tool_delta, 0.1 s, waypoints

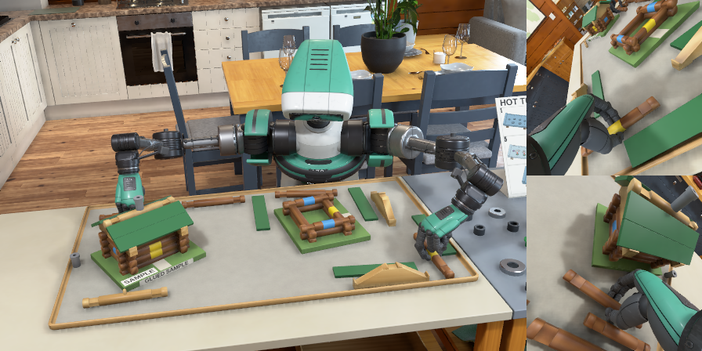R -383 782 1418, -4 97 26, 14 26 -95, 16, tips 15 32 124, 23 63 125, 6 63 126, -10 40 60, -21 40 55. L 388 786 1193, 1 100 0, 99 -1 15, 15, tips 15 -32 124, 24 -62 125, 6 -62 125, -10 -40 60, -21 -40 54. Base. Camera 1627, -2 42 91, 100 4 0

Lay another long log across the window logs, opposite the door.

R500503499500500500486t500502499i500500500m500500499r500500500l500500500 L500499499501500499486t502482493i499508497m500509496r500499497l500500498 B500500500
